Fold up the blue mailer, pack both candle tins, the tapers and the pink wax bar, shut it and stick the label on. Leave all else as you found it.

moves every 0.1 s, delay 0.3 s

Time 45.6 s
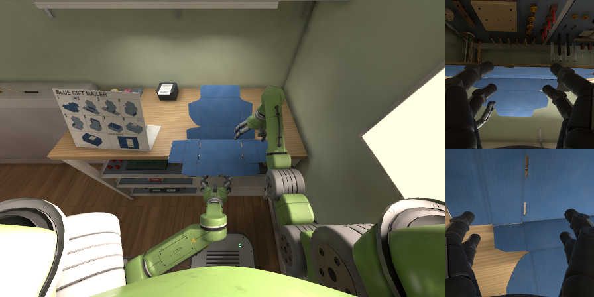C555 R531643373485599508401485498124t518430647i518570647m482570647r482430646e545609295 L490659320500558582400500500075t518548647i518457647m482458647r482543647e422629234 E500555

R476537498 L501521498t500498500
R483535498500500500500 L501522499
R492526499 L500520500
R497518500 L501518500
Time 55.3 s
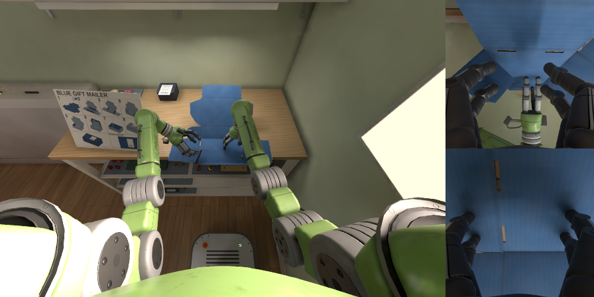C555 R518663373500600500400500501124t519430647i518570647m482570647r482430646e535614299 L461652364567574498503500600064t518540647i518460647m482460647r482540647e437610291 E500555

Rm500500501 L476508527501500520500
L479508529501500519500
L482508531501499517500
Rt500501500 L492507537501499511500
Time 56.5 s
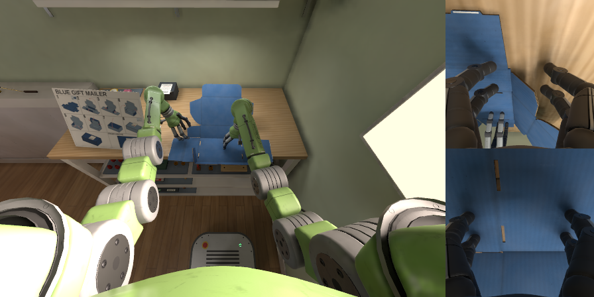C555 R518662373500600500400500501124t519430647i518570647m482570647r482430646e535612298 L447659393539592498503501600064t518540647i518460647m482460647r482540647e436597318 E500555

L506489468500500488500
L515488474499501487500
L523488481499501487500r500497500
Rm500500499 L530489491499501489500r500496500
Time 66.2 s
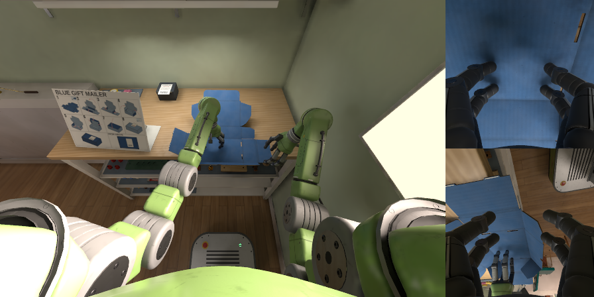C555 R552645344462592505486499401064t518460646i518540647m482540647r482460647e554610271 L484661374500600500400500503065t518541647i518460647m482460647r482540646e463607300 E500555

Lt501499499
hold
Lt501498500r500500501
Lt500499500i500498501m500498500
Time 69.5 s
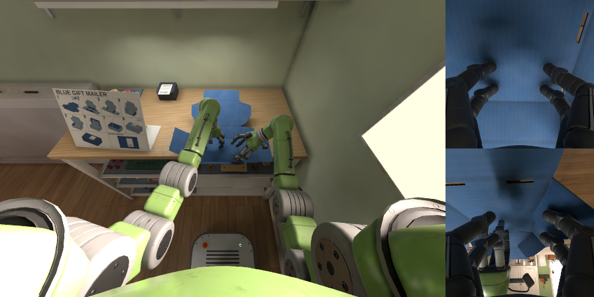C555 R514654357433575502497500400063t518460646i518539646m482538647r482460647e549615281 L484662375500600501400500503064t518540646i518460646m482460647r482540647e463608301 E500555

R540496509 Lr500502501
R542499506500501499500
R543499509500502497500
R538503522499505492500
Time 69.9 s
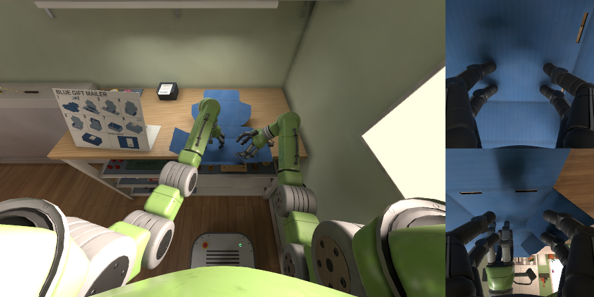C555 R523651360433574502497499400064t518460646i518540646m482539647r482460647e552614283 L484662375500600501400500503064t518540646i518460647m482459646r482540647e463608301 E500555

R533506536499507488500
R529508546499509485500 Li500495501
R526509548499509485500
R520509549499508487500
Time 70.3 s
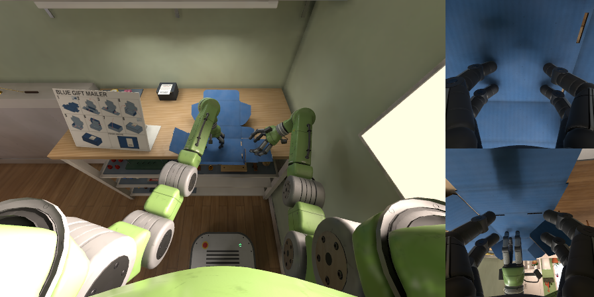C555 R540652367438578504492499400065t518460646i518540646m482540647r482460647e557611289 L484662375500600501400500503063t518540646i518461647m482460646r482540647e462608301 E500555

R513508549500506490500
R502507547501504494500
R491506541501502499500
R476504527502501503500 Li500494500
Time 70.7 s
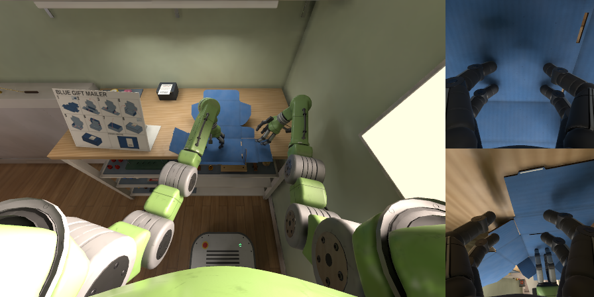C555 R551656386453588507481498402065t518460646i518540646m482540647r482460647e561604304 L484662375500600501400500503063t518540646i518461647m482460646r482540647e462608300 E500555

R467503512503501506500
R469503495503498507500 Lr500502500
R481500482502496506500
R493499472501494505500 Li500495501
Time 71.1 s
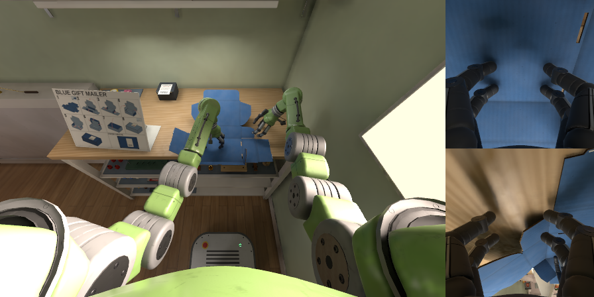C555 R546658399453588509479499402065t518460646i518540646m482540647r482460647e561594319 L484662374500600501400500503063t518540646i518460646m482460646r482540647e462608300 E500555

R499498467501492504500
R502498465500491504500 Li500495502
R502499463499491504500r500506500 Lm500500501
R498498463499493507500r500512500 L499509498t501501500r500502501
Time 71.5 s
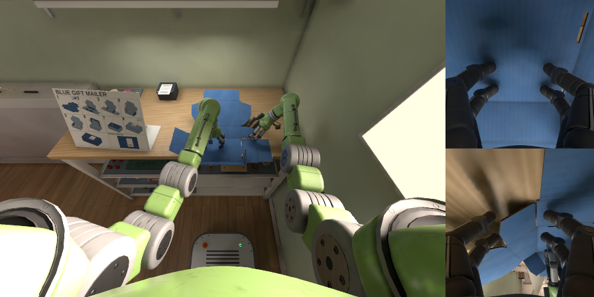C555 R539658392446584508485500401065t518460646i518540646m482540647r482459647e559601312 L484662374500600501400500503064t518540646i518460646m482460646r482540646e463608300 E500555

R492496465499496509500r500517500
R482494471498497508500r500521500 Lr500500501
R474494478497497506500r500524500 Lr500499501
R467495488r500525500 Lm500499500r500498501
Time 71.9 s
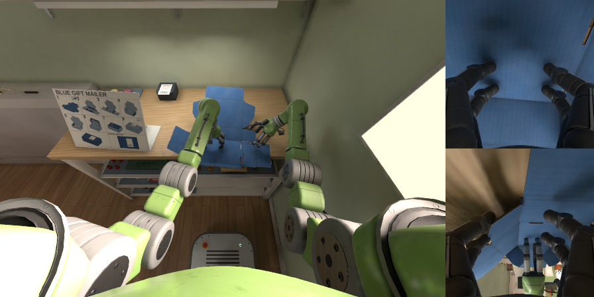C555 R539655379439579505494502400065t518460646i518540646m482540647r482446646e559607302 L484662374500600501400500503064t518540646i518460646m482461647r482542646e462608300 E500555

R463497497497498501500r500524500 Lt499500500r500497501
R459501505r500522500 Lm500498500r500494500
R460505510r500516500 Lr500492500
R468508513r500509501 Li500489501m500497500r500491500
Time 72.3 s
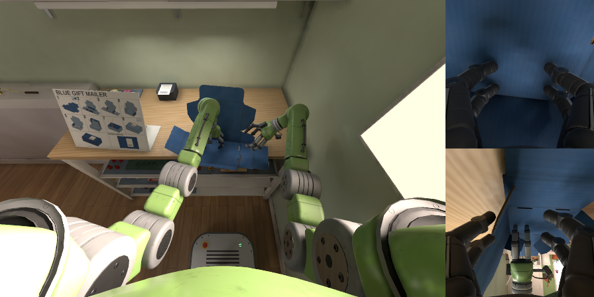C555 R531650373433574506494502400065t518460646i518540646m482540647r482457645e556610295 L483662375500600501400500503061t519540646i518463646m482461647r482546647e462608301 E500555

R476509513r500507500 Lr500491500
R482510514r500502501 Li500490501r500491500
R484512512r500497501 Lr500491500
R498504502r500492501 Lm500500501
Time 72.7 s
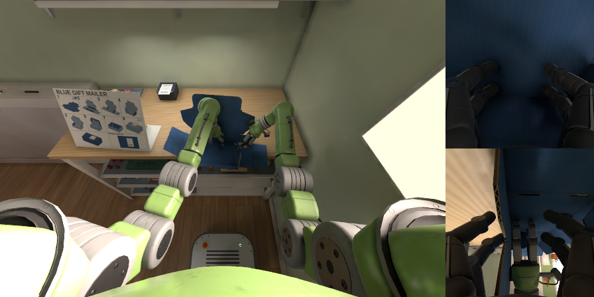C555 R519652376433574503495500400065t518460646i518540646m482540647r482472646e552610297 L484662375500600501400500503063t518540646i518462646m482459647r482544647e463608301 E500555

R514492491r500489500 Li500489501
R529488488r500490500 Li500489502r500494501
R537493491r500493500 Li500490502m500502500
R543498495 Lr500497501
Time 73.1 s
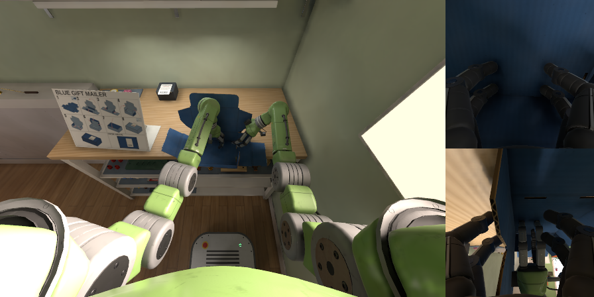C555 R516653379432573502496499400065t518460646i518540646m482540647r482469647e551609301 L484662375500600501400500503063t518540646i518461646m482459647r482539646e462608300 E500555

R542498498 Lm500503499r500499500
R528498499 Lr500499500
Li500491501r500499500
R501501499r500501499
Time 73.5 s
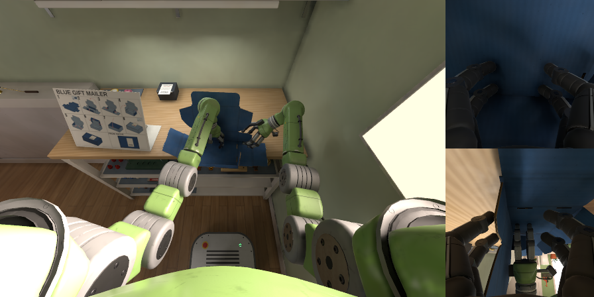C555 R532650375433574503496500400065t518460646i518540646m482540647r482460647e557608298 L484662375500600501400500503065t518540646i518459647m482459647r482537647e463608301 E500555

Lr500499500
R499500499499502499500
R497496495496510496500 Lr500500501
R495492490492520493500r500502500 Li500490501r500501501
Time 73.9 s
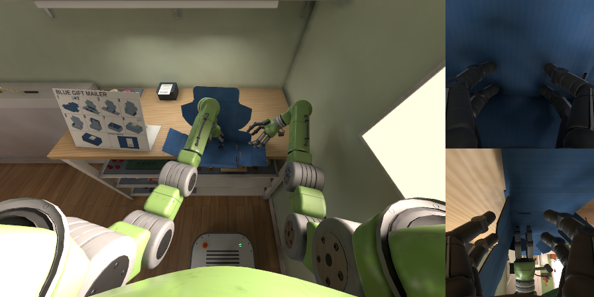C555 R537650375433574503496500400065t518460646i518540646m482540647r482459647e560607299 L484662375501600501400501503064t518540646i518460647m482460646r482538646e463608301 E500555

R494489488490525491500
R493489488490526491500
R494489488489526491500 Lr500501501
R494490488489526491500r500500501 Lr500502501
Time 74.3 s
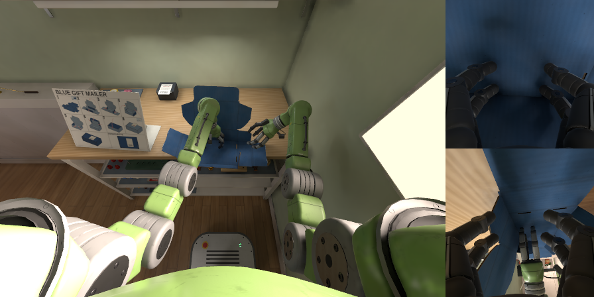C555 R536648373439579509477494403065t518460646i518540646m482540647r482460646e557608294 L484662375500600501400500503064t518540646i518461647m482460646r482538646e462607300 E500555

R494489489489526491500 Li500489500
R493491490489526491500
R491494494489526490500 Lr500503501
R489498497489526490500
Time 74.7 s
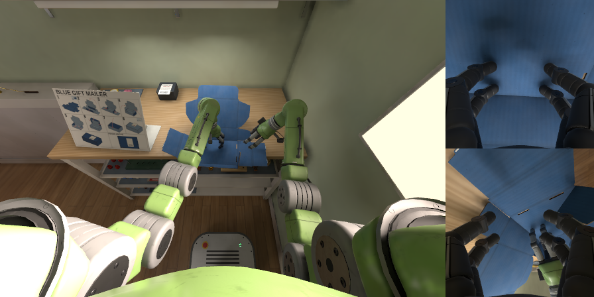C555 R534644368455588517442486420065t518460646i518540646m482540647r482460647e552608285 L484662375500600501400500503064t518540646i518461647m482460646r482538647e463608301 E500555

R487500500489526491500 Li500490501
R486502501490526491500 Lr500504501
R486503502490526490500
R487502502490526490500 Li500491501
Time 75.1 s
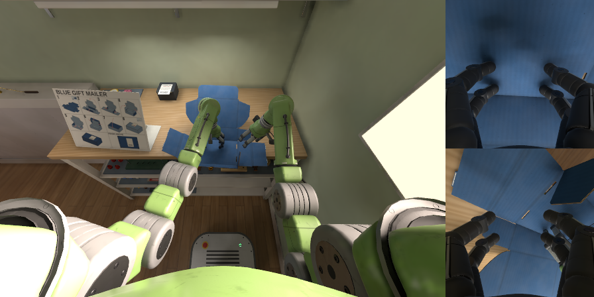C555 R531642366474595516415485449065t518460646i518540646m482540647r482460647e547604282 L484662375500600501400500503065t518540646i518459646m482460646r482538646e463608301 E500555

R487502501490526491500
R488504501490525492500 Li500491502r500505501
R491511501493518494500
R495519501496509497500
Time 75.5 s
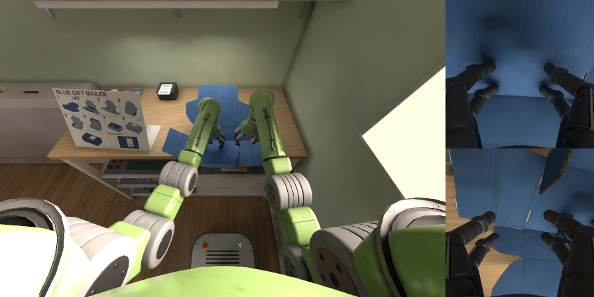C555 R526643366492599508401493485065t518460646i518540646m482540647r482460647e541599286 L484662375500600501400500503065t518540646i518459646m482460646r482539646e463608301 E500555

R499525500499503499500 Lr500506501
R501525500
R501517499 Li500491501
Lr500506501
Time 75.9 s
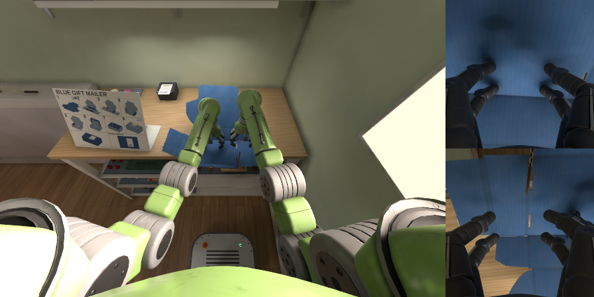C555 R523649366500600500400500507065t518460646i518540646m482540647r482460647e538595292 L484662375500600501400500503065t518540646i518460647m482460646r482539647e463608301 E500555

Lr500506501
hold
Rm500491500r500509500 Lr500507501
Rm500492501r500509501
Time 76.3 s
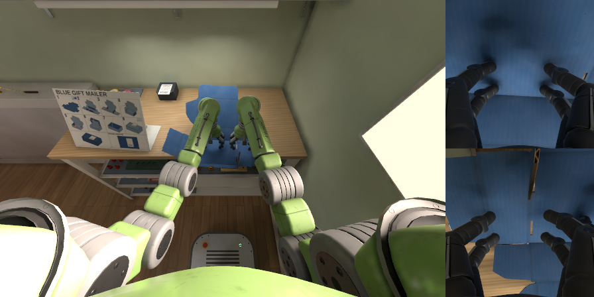C555 R523654366500600500400500507065t518460646i518540646m482540647r482460647e537599291 L484662375500600501400500503065t518540646i518460647m482460646r482539647e463608301 E500555

Rm500486498r500514498
Rm500486497r500514497
Rm500486497r500514497
Rm500486496r500514496
Rm500487495r500513495 Lr500508501
